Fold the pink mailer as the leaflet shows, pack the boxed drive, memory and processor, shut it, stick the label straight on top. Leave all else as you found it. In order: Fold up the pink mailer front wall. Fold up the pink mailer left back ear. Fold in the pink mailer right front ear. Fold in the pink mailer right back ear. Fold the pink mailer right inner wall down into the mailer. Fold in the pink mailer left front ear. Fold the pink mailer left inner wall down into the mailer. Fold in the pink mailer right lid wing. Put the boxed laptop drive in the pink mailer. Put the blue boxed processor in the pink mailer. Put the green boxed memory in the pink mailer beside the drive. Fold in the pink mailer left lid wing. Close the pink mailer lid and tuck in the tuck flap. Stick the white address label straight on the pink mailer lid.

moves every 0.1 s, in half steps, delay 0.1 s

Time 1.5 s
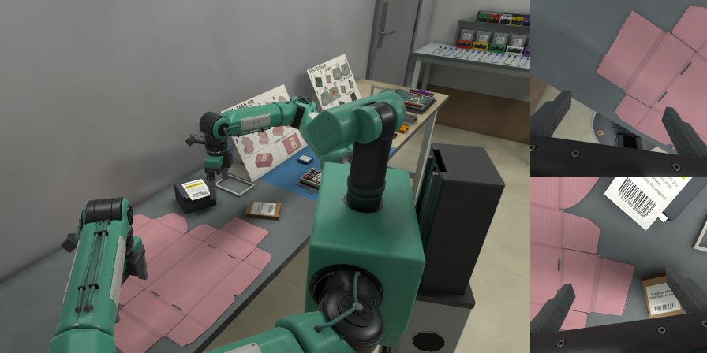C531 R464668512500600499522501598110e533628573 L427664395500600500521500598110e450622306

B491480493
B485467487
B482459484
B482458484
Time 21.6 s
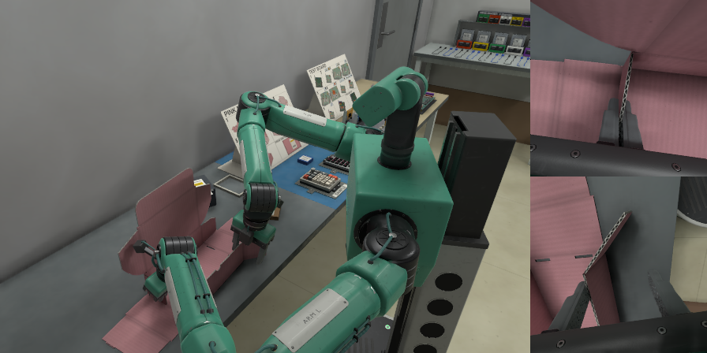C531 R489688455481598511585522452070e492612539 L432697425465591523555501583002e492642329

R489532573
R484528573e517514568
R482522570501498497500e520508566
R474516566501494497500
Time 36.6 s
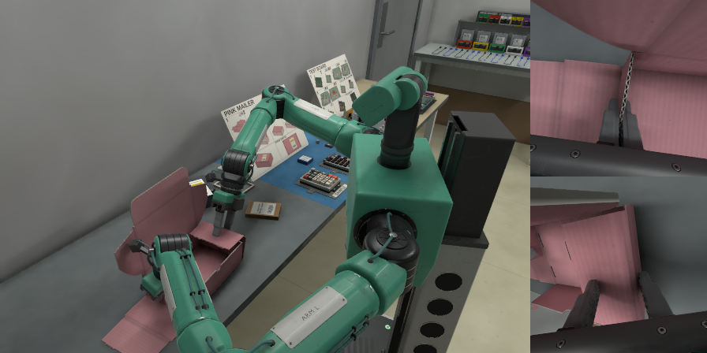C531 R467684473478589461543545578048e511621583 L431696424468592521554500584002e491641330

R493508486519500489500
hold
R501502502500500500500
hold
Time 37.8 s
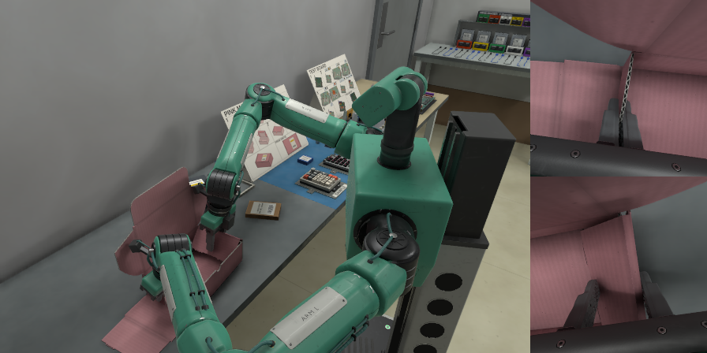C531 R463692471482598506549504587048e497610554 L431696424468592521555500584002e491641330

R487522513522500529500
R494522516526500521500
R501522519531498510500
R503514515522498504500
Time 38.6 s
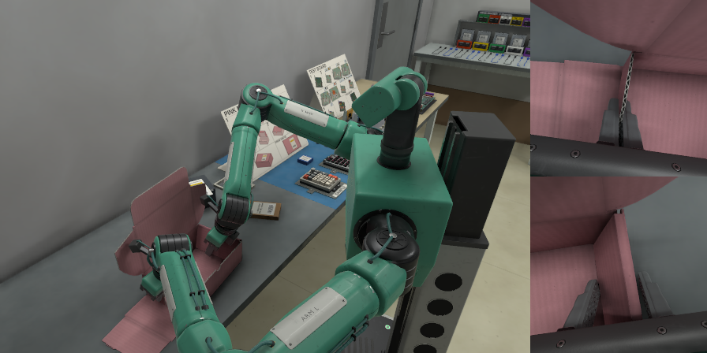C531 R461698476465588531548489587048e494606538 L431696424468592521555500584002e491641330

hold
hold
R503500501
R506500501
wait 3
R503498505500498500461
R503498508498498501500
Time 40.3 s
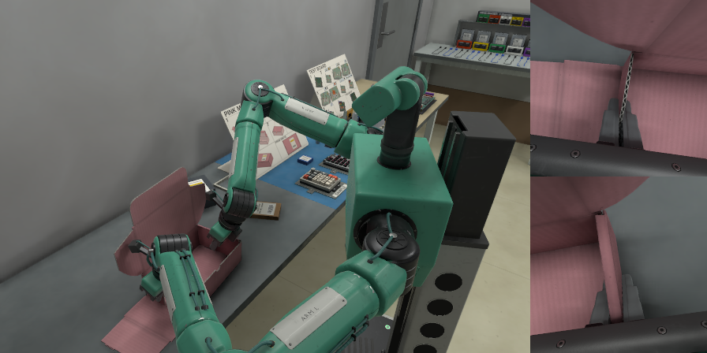C531 R461698476460589521548501588009e496605545 L431696424468592521554500584002e491640330

R507528503
R507532503500498500497
R508536502500498500507
R508538502
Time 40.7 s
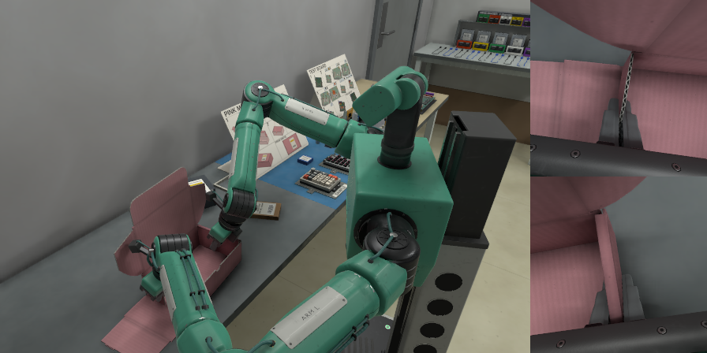C531 R461699476460589521548501588009e495606545 L431696424468592521554500584002e491641330

R508540502
hold
hold
hold
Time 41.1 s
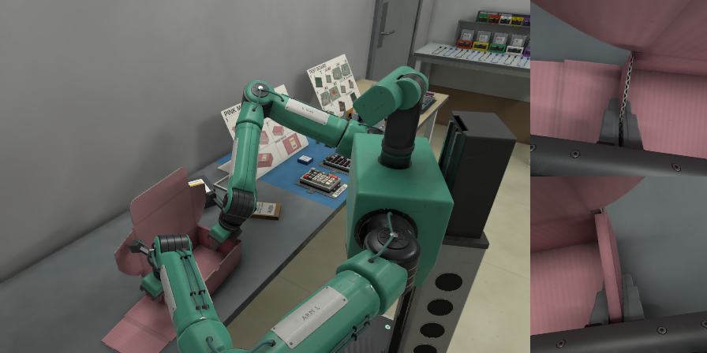C531 R461699476460589521548501588009e495606545 L431696424467592521554500584002e491641330

hold
hold
L498500501500500500500
hold
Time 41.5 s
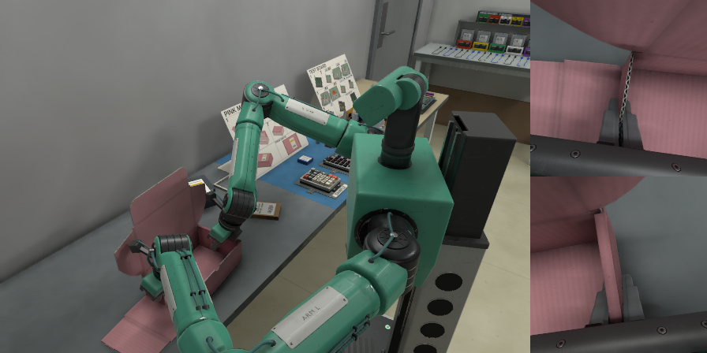C531 R461699476460589521548501588009e495606545 L431696424467592521554500584002e491641330

R508538502501498502500
hold
L501500502
hold
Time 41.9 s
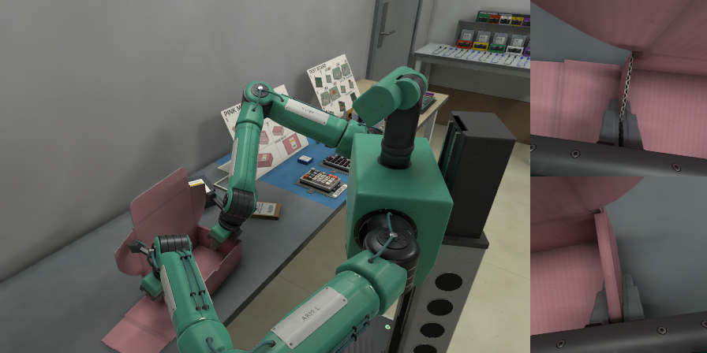C531 R461699476460589521548501588009e495606545 L431696424467592521554500584002e491641330

hold
hold
R508530502501498502492 L500500500500500500540
R509524503 L501500504498500497540
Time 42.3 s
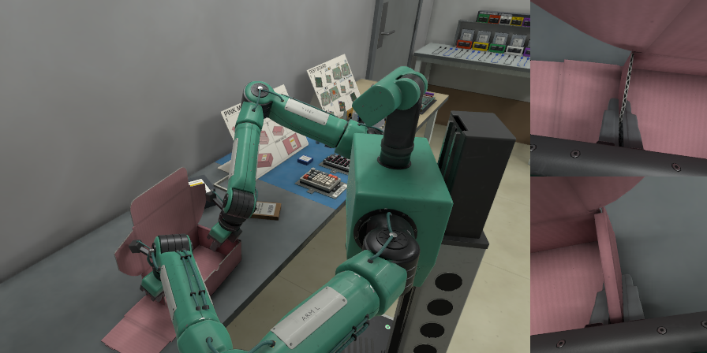C531 R461699476460589521548501588009e495606545 L431696424467592521554500584002e491641330

R509522503501498502504 L509502520490492482538
L518500541486484476500
L520496559494488494500
L515492565506496515500
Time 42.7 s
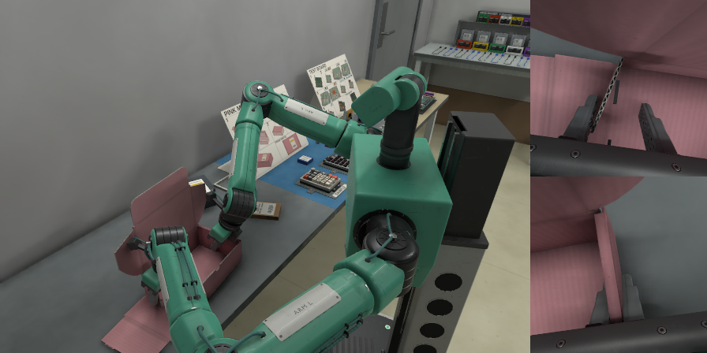C531 R461699476460589520548502588009e496606546 L433697428477596514549499587051e485640337

R508522502 L502492564512500521500
L486494562512500521500e482506527
L479498551508500516500e481504530
L479498533506500508500e485504524
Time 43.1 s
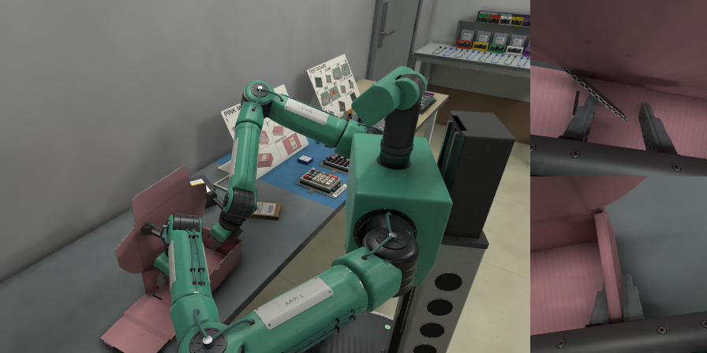C531 R461699476460589520548502588009e496606546 L433696442464591519547500588051e481641343

L487498516503500505500
L494496502501502502500
L511490471494502487500
L525480437486500476500
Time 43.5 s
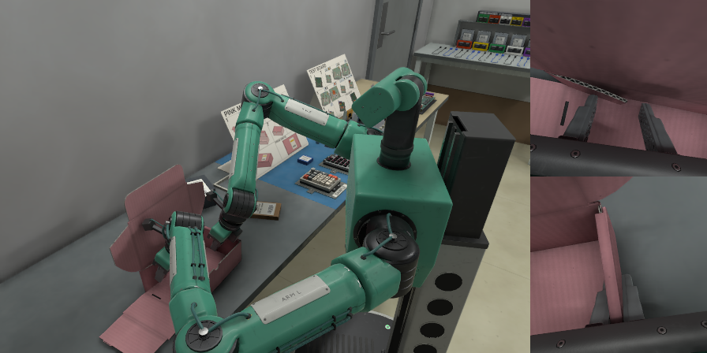C531 R462699477461589521550502587009e496607546 L431695446461590521546500589050e479641346

L520460426484500470500
L508442430484502470500
L511428434485502474500
L527428436486500476500e515462483
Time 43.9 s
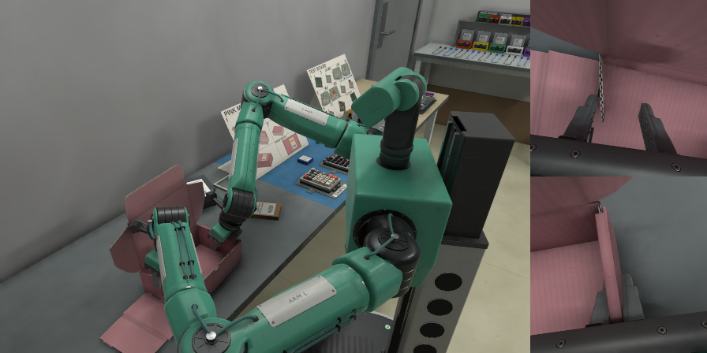C531 R462699477461589521550501587009e496606545 L434687431480597511547500588051e483636341

L551450425487500477500e526474468
L570478414487500477500e540490451
L579498413488500479500e546500447
L581508419489500481500e549506448
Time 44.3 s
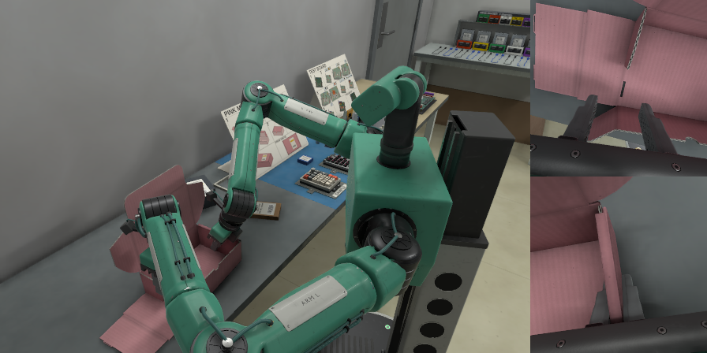C531 R462699477461590521550501587009e495606545 L444677415497600501547500588051e489630332

L582518425489500481500e550510449
L575530435490500482500e548516453
L539554464e525524476
L500576490499500498500e504524495
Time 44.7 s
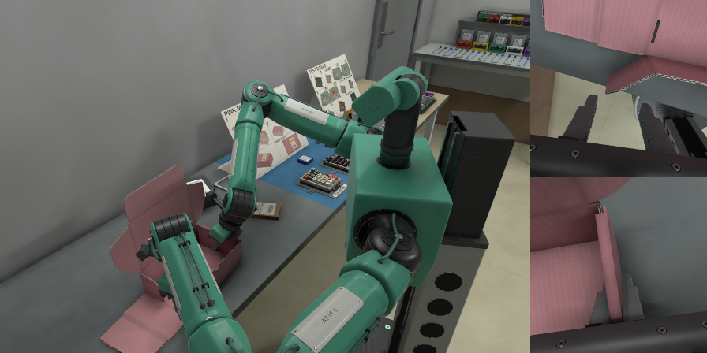C531 R462699477461590521549501587009e495606545 L461681399510599494547500588051e500632321

L473568489501500502500
L456548474503500505500
L441528477506500508500
L430516497506500513500
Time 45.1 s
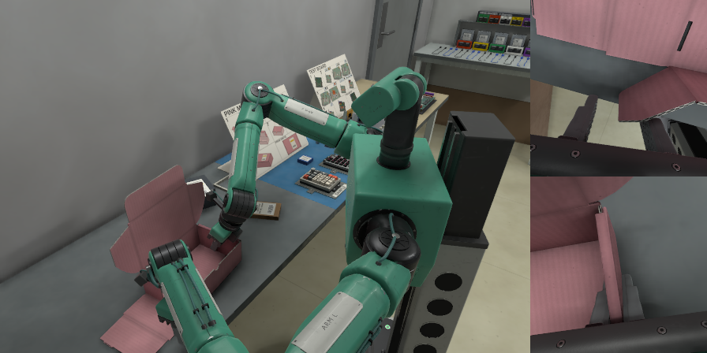C531 R462699477461590521549501587009e496606545 L456695394510599495547500588051e502637319

L431508523505500514500
L441502542505500511500
L460496558
L480496571e451496550
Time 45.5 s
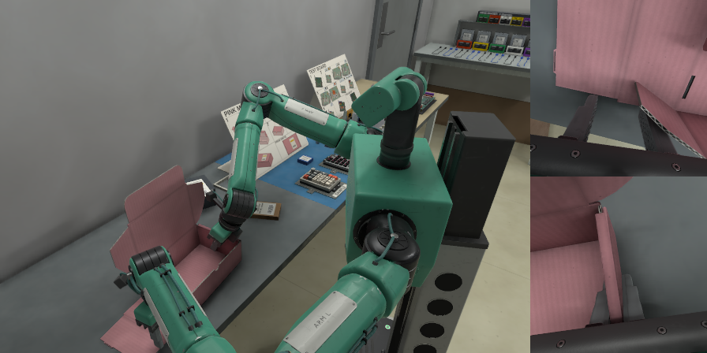C531 R462699477461590521549501587009e496606545 L442698398502600499547500588051e497638324

L506496573499500503500e460494544
L529498565e474494530
L546500546e487502513
L553500529e498504504
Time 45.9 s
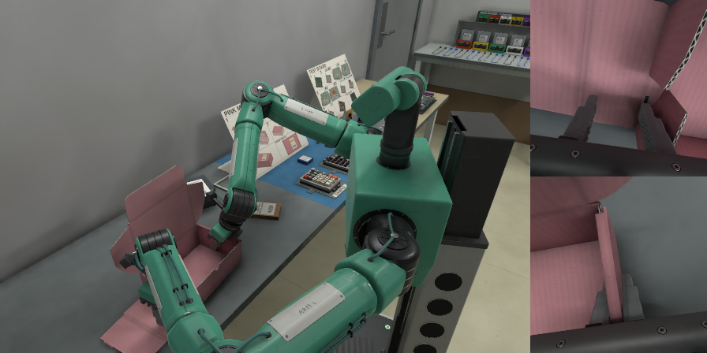C531 R462699477461590521549501587009e496606545 L442697413500600500547501588050e489637333

L551502514e506502491
L541500504
L524500500
L507500500
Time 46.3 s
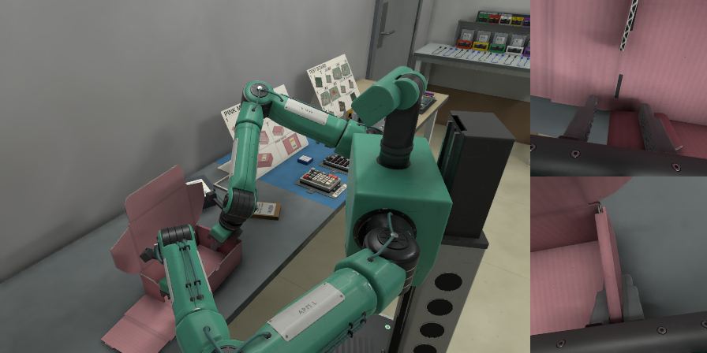C531 R462699476460590520548501588009e495606545 L452697416499600500547500588050e489638332

L473496496
L440490490
L432486471501500502500
L438484455502500503500
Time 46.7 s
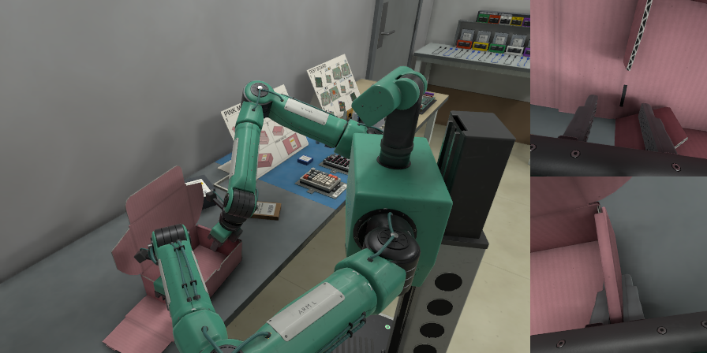C531 R462699476460590520547502588009e495606546 L448697416500600500547500588051e488638333

L439484452506500508500
L437486460507500514500e513494487
L461492478
L487496495501500504500
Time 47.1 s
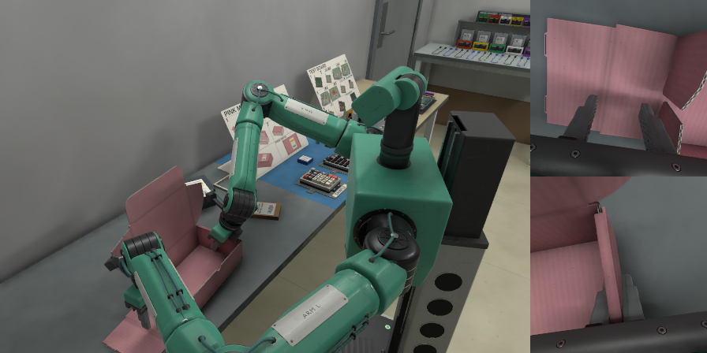C531 R462699476460590520547501588009e496606546 L432694405494600504547499588051e491637329

L499498503
hold
hold
hold
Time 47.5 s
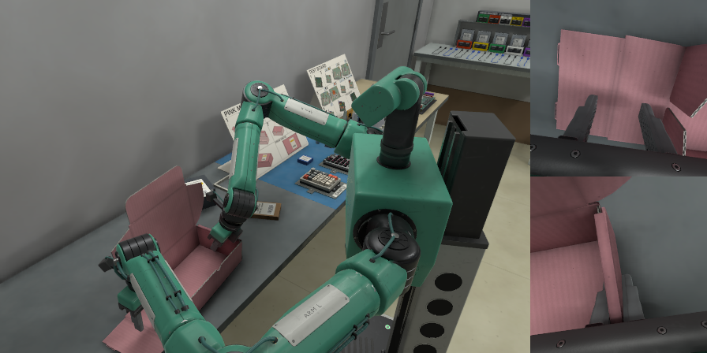C531 R462699476460590520548501588009e496606546 L430693404492600504547500588051e492637329

hold
L502498503
hold
L502498503
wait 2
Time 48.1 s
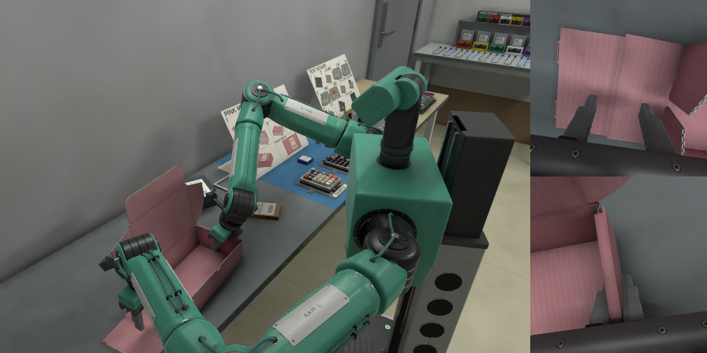C531 R462699476460590520548501588009e495606545 L430693405492600504547500588051e492637329

L480498470498498494460
R505520504 L459496439496498491460
R504520502499500503500 L454496425496500491462
L460500430496500491500
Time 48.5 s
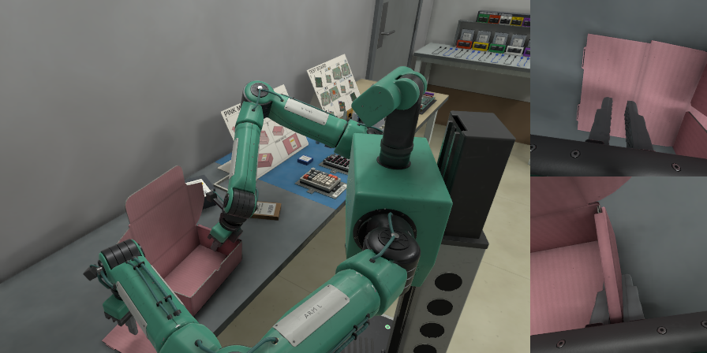C531 R462699476460590520548501588009e496606545 L424693396497600502546499589005e492637329

R505520504498498504500 L467506433
R505520504496498505500 L475514442499500498500e507504493
L489528469e504506495
R505520504498500504500 L502538499e498510501
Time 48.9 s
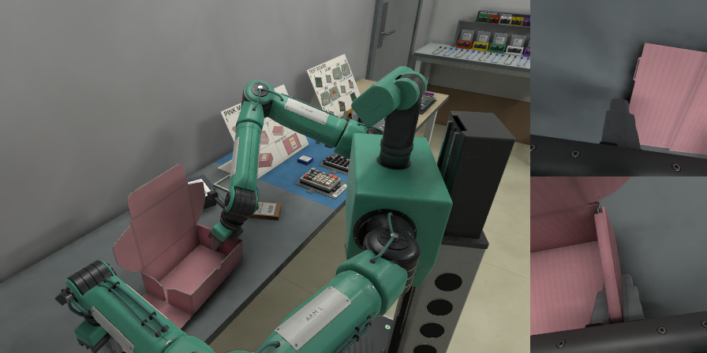C531 R462699476459589518548505587009e496606547 L418695382501600501546498589000e493638328

R505520504498500504500 L508526516
R505520504498500504500 L512506521
L511492519502500499500
L510484518506500498500
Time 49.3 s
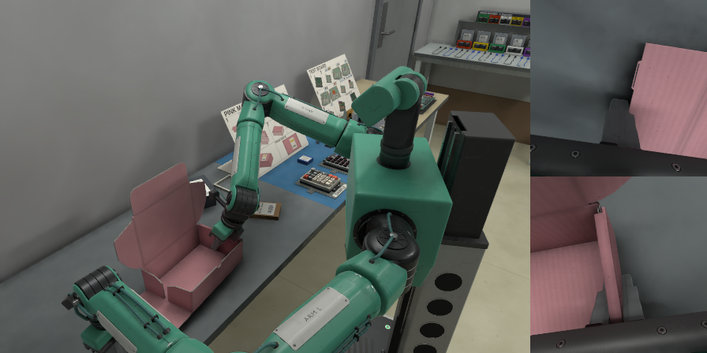C531 R462699476458589516548508587009e496607549 L419700384501600501546499589000e493639328

L512474521511500495500
L514462524514500493500
L516458530519500489500
L519460535523500487500
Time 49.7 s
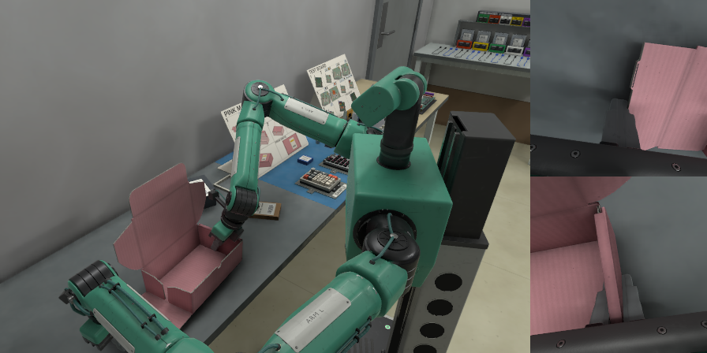C531 R462699476458589516548506587009e496607549 L421694387505599510546489588000e493638327

R506520501501498502500 L521470541524500486500
R506520501504498499500 L523482545525500488500
R506520501507498500500 L525496548524500489500
R506520501507498500500e491512487 L525504548518500490500e496510505
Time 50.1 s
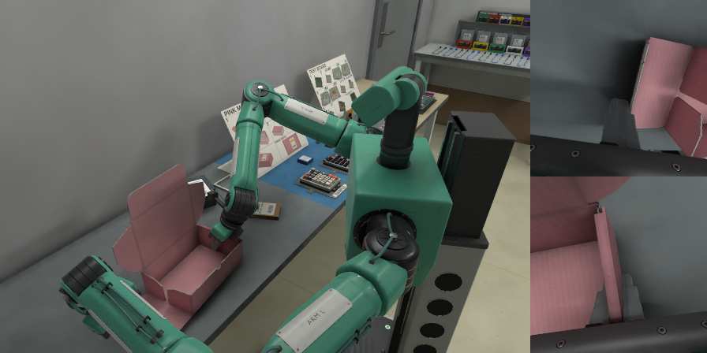C531 R462699476460589519548503587009e496606547 L425688396514595527544470584000e493639327

Re493510486 L520514540510500493500e494506506
L516522530
R504520502501498502500 L507538514
L501546502
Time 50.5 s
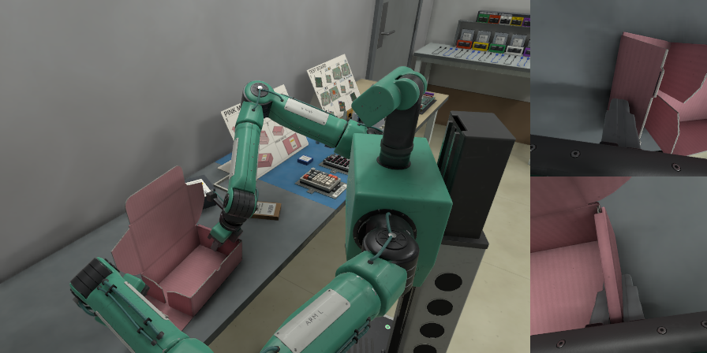C531 R462699476461590521548501587009e496606545 L428692403518593533543463582000e493641328

hold
L503500505
L507476514497500502500
L512460521495500503500
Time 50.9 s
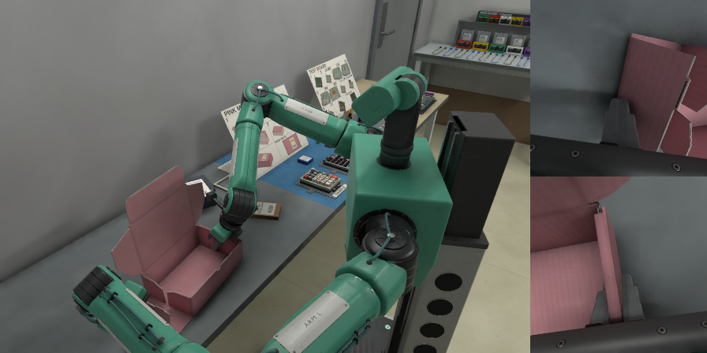C531 R462699476461590521548501588009e496606545 L429696403518593533543463582000e493643328

L513458527
L517462532497500502500
L519464535
L519468535
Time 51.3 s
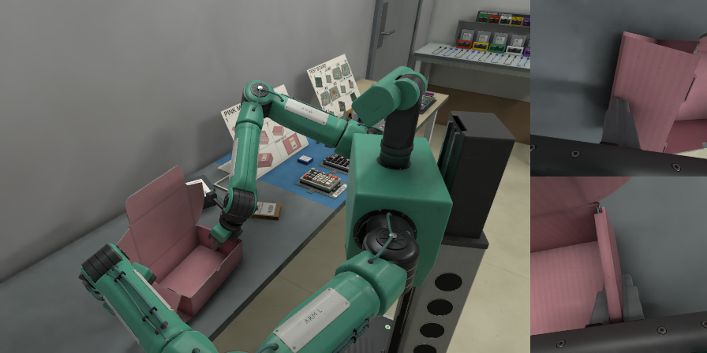C531 R462699476461590521548501588009e496606545 L431687408516594530543466584000e492640329

L511482524
hold
L502498503
hold
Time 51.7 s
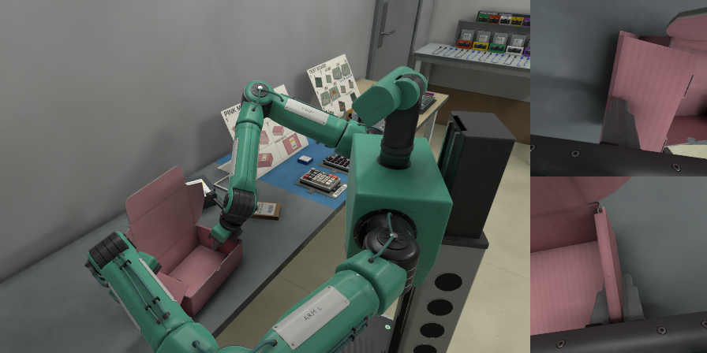C531 R462699476461590521548501588009e495606545 L433684411516594530543466584000e491639330

hold
L499500503514500493540e502506496
L499502503529502485540
L498504501535500484540
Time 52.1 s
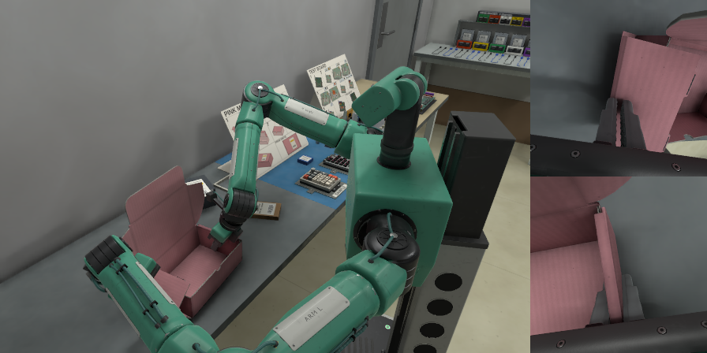C531 R462699476461590521548501588009e496606545 L433684412520591537542458581017e491639330

L498504501534500482520
L504506509529500485500
L510508522518500490500
L517500532500498500500
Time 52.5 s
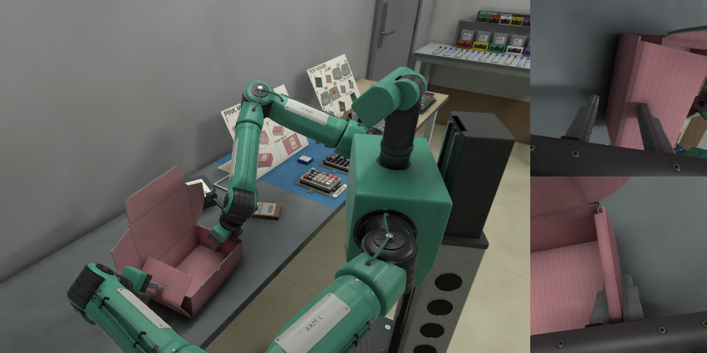C531 R462699476461590521548501588009e496606546 L433685412529578555537438569048e493645328

L520494537482498510500
L521490539474500515500e482470517
L521494539468500517500
L518502534465500519500
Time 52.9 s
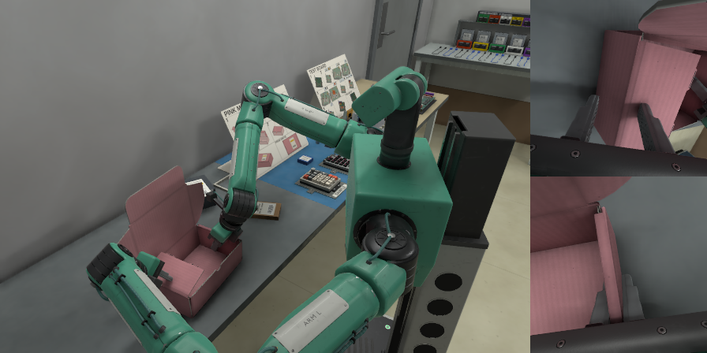C531 R462699476461590521548501588009e496606545 L437684419525584548539446574048e491642329

L516510530465502519500
L508516519466500521500
L501520509469498521500
L496522505475498527500
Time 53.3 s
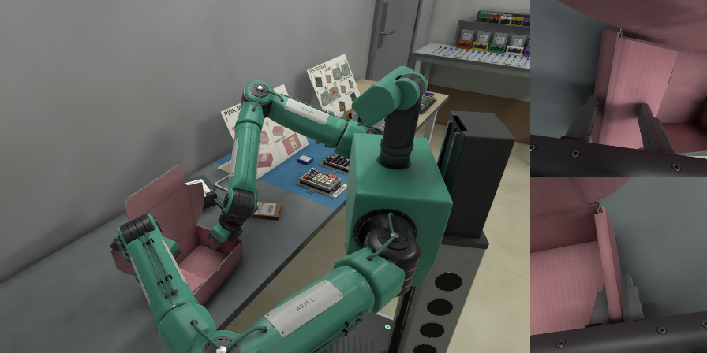C531 R462699476461590521548501588009e495606545 L440686425509597522545477586048e486637335

L493522507482498531500
L488524508492498534500e499494503
L485526510500498536500
L484524508509498538500
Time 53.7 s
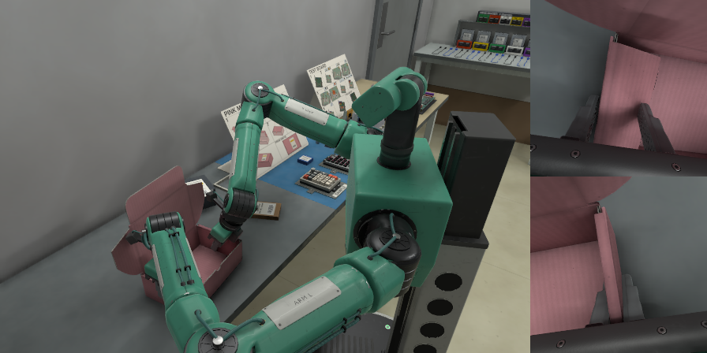C531 R462699476461590521548501588009e496606545 L438691427485598511547497588048e485634337

L485522506512500535500
L483524497502502535500
L483524490491502533500
L490516492492500520500
